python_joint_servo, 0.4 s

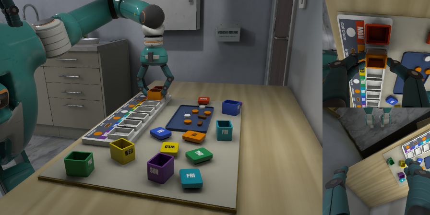R joints 153 54 -77 99 131 -101 -6, 370 -36 307, 0 0 -100, 0 100 0, 126, tips 0 -75 146, 12 74 147, -12 74 147. L joints 110 132 -88 129 -75 81 47, 310 461 64, 0 0 -100, 89 45 0, 41, tips 0 29 145, 12 -29 146, -12 -29 146. Torso joints 383. Base. Camera 923 -162 310, -65 69 -33, 73 68 -3
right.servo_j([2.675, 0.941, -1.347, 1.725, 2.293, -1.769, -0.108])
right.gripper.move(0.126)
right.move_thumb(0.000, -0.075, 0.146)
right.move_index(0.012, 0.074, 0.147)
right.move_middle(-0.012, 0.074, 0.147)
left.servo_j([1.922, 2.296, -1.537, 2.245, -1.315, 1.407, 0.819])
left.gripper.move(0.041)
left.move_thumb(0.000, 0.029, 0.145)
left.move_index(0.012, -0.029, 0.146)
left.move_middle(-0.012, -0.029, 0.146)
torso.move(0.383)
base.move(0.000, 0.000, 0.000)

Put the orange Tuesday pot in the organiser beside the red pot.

left.servo_j([1.914, 2.294, -1.546, 2.247, -1.322, 1.393, 0.819])
left.gripper.move(0.027)
left.move_thumb(0.000, 0.013, 0.140)
left.move_index(0.012, -0.015, 0.143)
left.move_middle(-0.012, -0.015, 0.143)
